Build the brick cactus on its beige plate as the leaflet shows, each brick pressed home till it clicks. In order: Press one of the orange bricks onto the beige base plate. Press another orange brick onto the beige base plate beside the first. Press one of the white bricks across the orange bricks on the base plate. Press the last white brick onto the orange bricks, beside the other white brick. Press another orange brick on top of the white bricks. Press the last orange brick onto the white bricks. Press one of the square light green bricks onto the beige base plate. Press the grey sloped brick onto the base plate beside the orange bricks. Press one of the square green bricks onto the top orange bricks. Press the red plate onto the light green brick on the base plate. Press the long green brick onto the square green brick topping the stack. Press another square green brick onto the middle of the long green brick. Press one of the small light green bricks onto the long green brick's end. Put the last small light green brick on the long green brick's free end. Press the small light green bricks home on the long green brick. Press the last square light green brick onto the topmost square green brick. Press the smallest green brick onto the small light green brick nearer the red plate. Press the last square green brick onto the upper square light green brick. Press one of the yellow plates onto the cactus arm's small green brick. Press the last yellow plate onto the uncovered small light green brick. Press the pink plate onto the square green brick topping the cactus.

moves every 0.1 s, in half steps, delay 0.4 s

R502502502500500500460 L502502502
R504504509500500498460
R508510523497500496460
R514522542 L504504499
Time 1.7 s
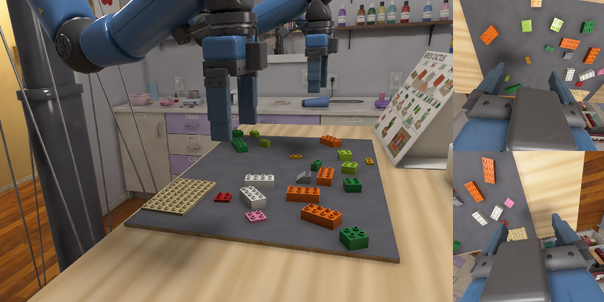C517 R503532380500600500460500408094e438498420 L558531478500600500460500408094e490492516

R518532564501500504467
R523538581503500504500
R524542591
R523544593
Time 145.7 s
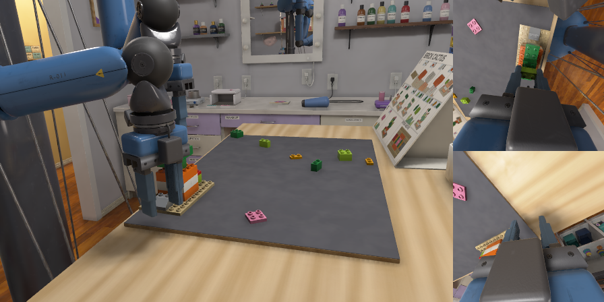C517 R471564386500600500432500427043e395509383 L472542427504600493408506538030e435512495

L507524515516500507500
L503516504511500506500
hold
hold
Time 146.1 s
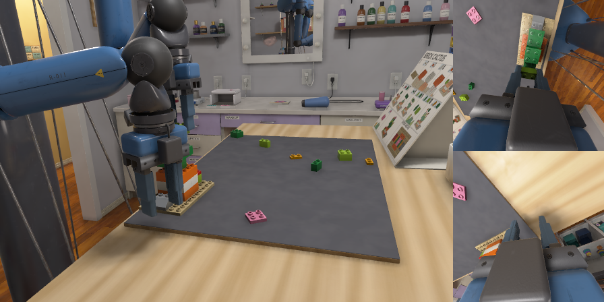C517 R471564386500600500432500427043e395509383 L475544435503600495408504538030e432511498

hold
hold
hold
hold
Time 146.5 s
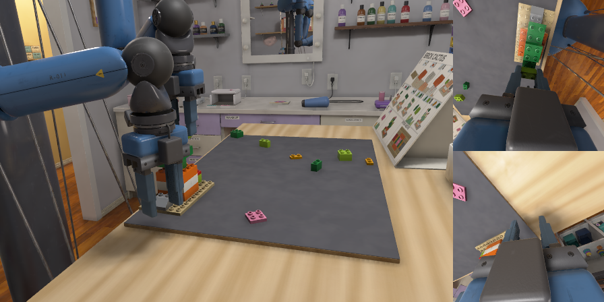C517 R471564386500600500432500427043e395509383 L476545436500600500408500538030e433512496

hold
hold
L502510500
L504518499
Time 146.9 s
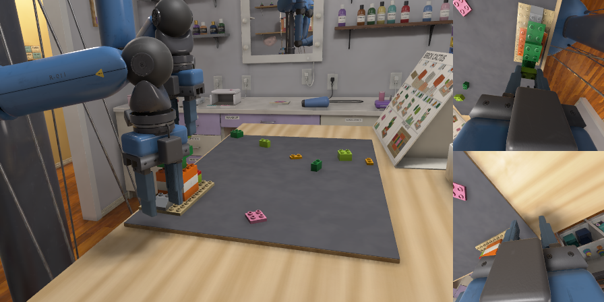C517 R471564386500600500432500427043e395509383 L475545436500600500408500538030e433512496

L504520499
L504516499
L502510500
hold
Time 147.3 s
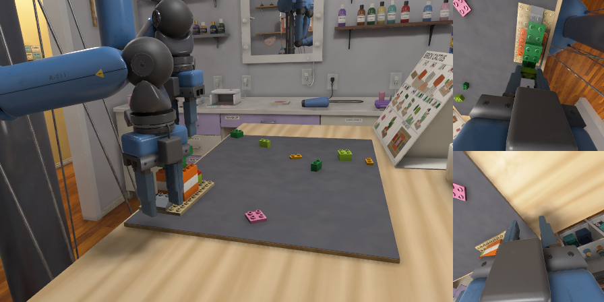C517 R471564386500600500432500427043e395509383 L475547436500600500408500538030e433512496

hold
hold
hold
hold
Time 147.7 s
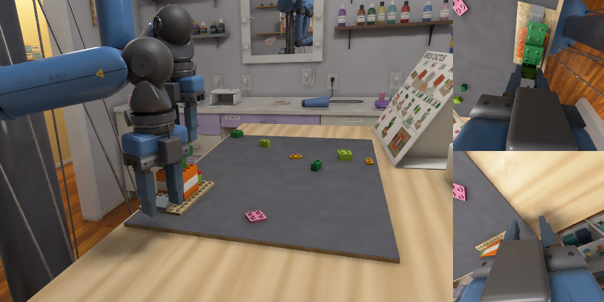C517 R471564386500600500432500427043e395509383 L475549436500600500408500538030e433512497

hold
hold
L502506500
L502508500
L502508502
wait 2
L504506499
hold
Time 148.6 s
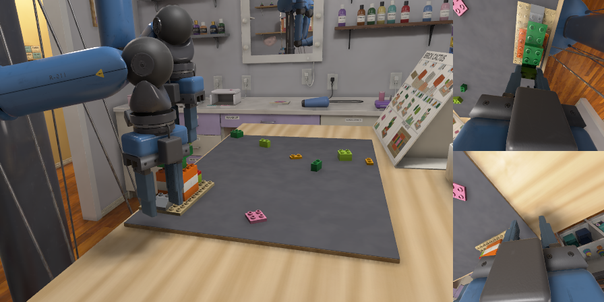C517 R471564386500600500432500427043e395509383 L475549436500600500408500538030e432511497

hold
L504508499
L502512500
L502514498
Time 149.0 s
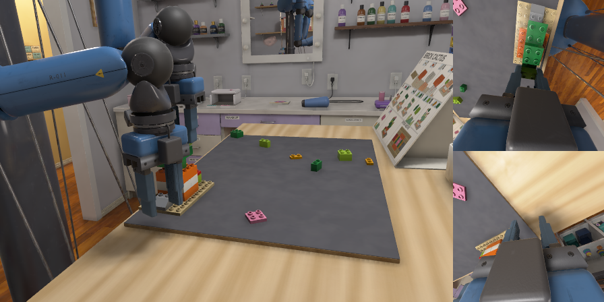C517 R471564386500600500432500427043e395509383 L475549436500600500408500538030e432511497

L504514497
L504512497498502502500
hold
L502510498
L502506498
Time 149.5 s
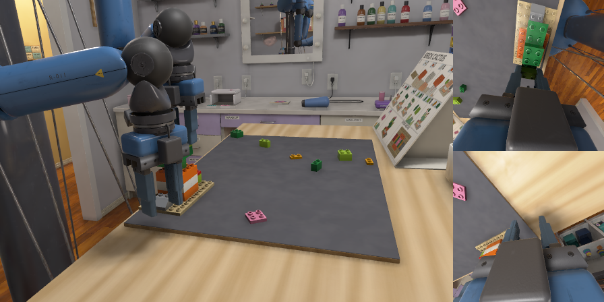C517 R471564386500600500432500427043e395509383 L475550436500600500408500538030e432511497

hold
hold
hold
L502502500
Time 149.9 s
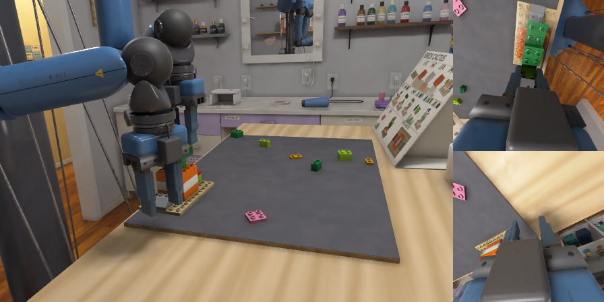C517 R471564386500600500432500427043e395509383 L475550436500600499408500539030e432511497

hold
hold
hold
R502504500500500500506 L504504499500500500519
hold
